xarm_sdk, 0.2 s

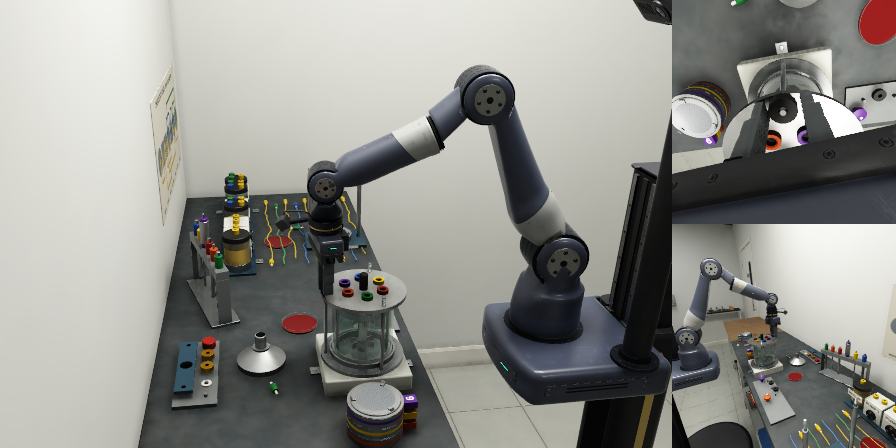R 525 -50 1066, 0 0 -100, 12 -99 0, 35. Base. Camera 673 1135 1713, -13 -91 -39, -99 14 0
arm.set_servo_cartesian([525.3, -49.8, 1066.4, -180.0, -0.1, 7.0])
arm.set_gripper_position(267)
base.move(0.0, 0.0, 0.0)

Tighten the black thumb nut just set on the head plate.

arm.set_servo_cartesian([525.2, -49.7, 1066.6, -180.1, 0.0, 7.6])
arm.set_gripper_position(323)
base.move(0.1, 0.1, 0.0)
